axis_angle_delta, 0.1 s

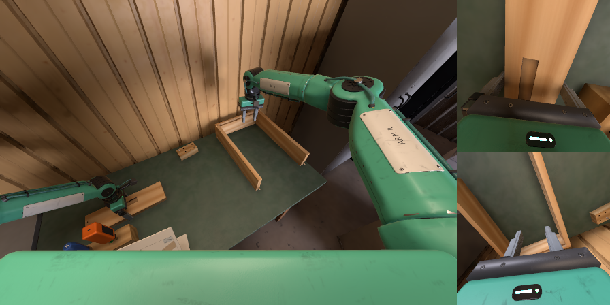R 774 -104 1073, 0 0 -100, -24 97 0, 48. L 414 498 814, -1 1 -100, -85 -52 1, 110. Base. Head 0 50. Camera 133 2 1573, 64 0 -77, 0 -100 0

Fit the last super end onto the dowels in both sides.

right position: -0.2 0.0 0.1; rotation: 0.26 0.15 -0.96 1.8
left position: 0.0 0.0 -0.1; rotation: -0.37 0.76 -0.54 0.2
base: 0.0 0.0 0.0
